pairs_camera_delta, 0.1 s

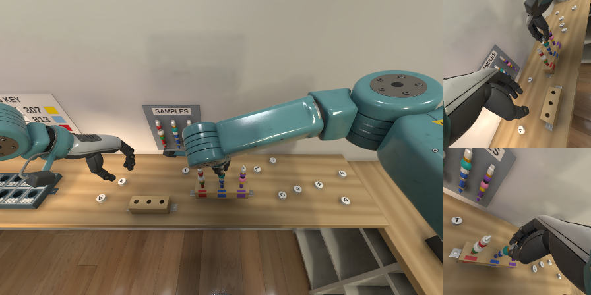R -1 64 509, 0 71 71, 41 -65 64, 6, tips 15 36 124, 24 57 125, 6 57 125. L -264 60 447, 0 71 71, -58 58 -58, 30, tips 15 -24 125, 24 -69 125, 6 -69 125. Base. Head 0 45. Camera 546, 0 -71 -71

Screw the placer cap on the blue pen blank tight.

R: position x=+1 y=-1 z=-1 rotation rx=+0.0 ry=-7.8 rz=-7.8 grip=+1 thumb thumb_x=+0 thumb_y=-1 thumb_z=+0 index index_x=+0 index_y=+1 index_z=+0 middle middle_x=+0 middle_y=+1 middle_z=+0 | L: position x=+0 y=+0 z=+0 grip=+1 thumb thumb_x=+0 thumb_y=+0 thumb_z=+0 index index_x=+0 index_y=+1 index_z=+0 middle middle_x=+0 middle_y=+0 middle_z=+0 | base forward=+0 left=+0 turn_left=+0.0
